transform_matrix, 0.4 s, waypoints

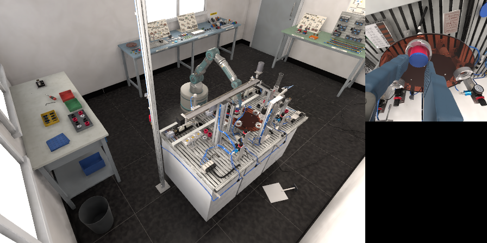R 664 27 963, 41 -3 -91, 43 89 17, 39. Base. Camera 1568 -1380 2240, -58 45 -68, 61 79 0
matrix: -0.806 0.426 0.411 0.664 0.457 0.889 -0.026 0.027 -0.377 0.167 -0.911 0.963; gripper: 0.039
base: 0.000 0.000 0.000

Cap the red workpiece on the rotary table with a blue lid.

matrix: -0.805 0.427 0.412 0.666 0.457 0.889 -0.027 0.027 -0.378 0.166 -0.911 0.963; gripper: 0.073
